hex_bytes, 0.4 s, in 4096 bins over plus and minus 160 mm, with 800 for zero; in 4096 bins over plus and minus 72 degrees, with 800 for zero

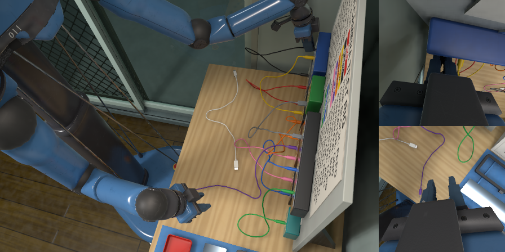R -110 911 239, 42 88 23, 49 0 -87, 28. L 283 914 778, 31 95 -9, -28 0 -96, 11. Base. Camera 1156, -14 87 47, 99 16 0

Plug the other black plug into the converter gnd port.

800800800800800800B4B87880282D800800800FFF800800800
